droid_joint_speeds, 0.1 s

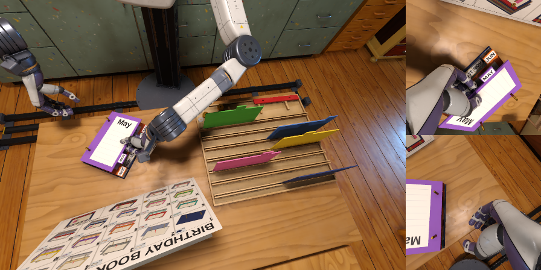R joints 59 49 -62 109 65 -83 104, 529 -153 102, -16 59 -79, 67 -52 -53, 31, tips 15 24 124, 21 70 125, 4 70 125, -13 71 121, -27 73 109. L joints 60 29 -65 72 91 -67 102, 617 34 62, -17 -93 -33, -31 -26 91, 1, tips 19 -41 123, 22 -59 124, 4 -55 123, -13 -59 121, -28 -60 109. Torso joints 653. Base. Camera 815 268 656, -40 3 -92, -11 99 8

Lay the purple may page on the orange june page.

[0.00, 0.00, 0.00, -0.01, 0.00, 0.00, 0.00, 0.68, 0.000, 0.000, 0.000, 0.000, 0.000, 0.000, 0.000, 0.000, 0.000, 0.000, 0.000, 0.000, 0.000, 0.000, 0.000, 0.00, 0.00, 0.00, -0.01, 0.00, 0.00, 0.00, 0.78, -0.009, 0.059, 0.010, 0.001, -0.045, 0.005, 0.001, -0.045, 0.009, 0.000, -0.025, 0.000, 0.000, -0.030, 0.000, 0.000, 0.000, 0.000, 0.00]
